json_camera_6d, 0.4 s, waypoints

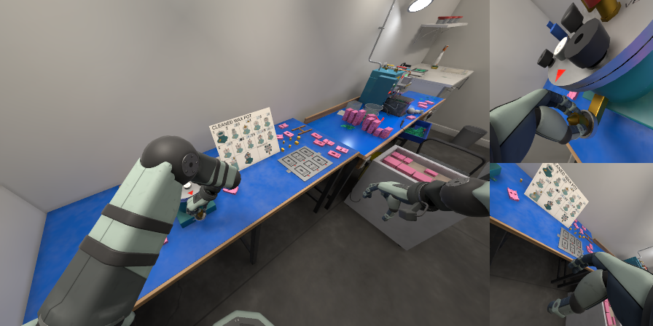R 393 128 488, 1 74 68, -9 -67 74, 65, tips 13 1 105, 20 78 106, 6 78 106, -8 34 56. L -182 195 652, 1 76 65, 97 -17 19, 17, tips 13 -23 105, 20 -52 105, 6 -54 105, -8 -37 47. Base. Camera 1501, 0 -74 -67
{"right": {"position": [0.393, 0.128, 0.488], "rotation": [-0.996, 0.073, -0.059, -0.093, -0.671, 0.735], "gripper": 0.065, "thumb": [0.013, 0.001, 0.105], "index": [0.020, 0.078, 0.106], "middle": [0.006, 0.078, 0.106], "ring": [-0.008, 0.034, 0.056]}, "left": {"position": [-0.182, 0.195, 0.652], "rotation": [-0.255, -0.623, 0.740, 0.967, -0.171, 0.189], "gripper": 0.017, "thumb": [0.013, -0.023, 0.105], "index": [0.020, -0.052, 0.105], "middle": [0.006, -0.054, 0.105], "ring": [-0.008, -0.037, 0.047]}, "base": [0.000, 0.000, 0.000]}

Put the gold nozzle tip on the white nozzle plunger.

{"right": {"position": [0.393, 0.128, 0.488], "rotation": [-0.996, 0.074, -0.058, -0.093, -0.670, 0.736], "gripper": 0.065, "thumb": [0.013, 0.001, 0.104], "index": [0.020, 0.078, 0.106], "middle": [0.005, 0.078, 0.106], "ring": [-0.008, 0.034, 0.055]}, "left": {"position": [-0.181, 0.196, 0.652], "rotation": [-0.238, -0.745, 0.623, 0.968, -0.126, 0.219], "gripper": 0.003, "thumb": [0.014, -0.043, 0.098], "index": [0.019, -0.043, 0.102], "middle": [0.005, -0.043, 0.101], "ring": [-0.008, -0.037, 0.047]}, "base": [0.000, 0.000, 0.000]}
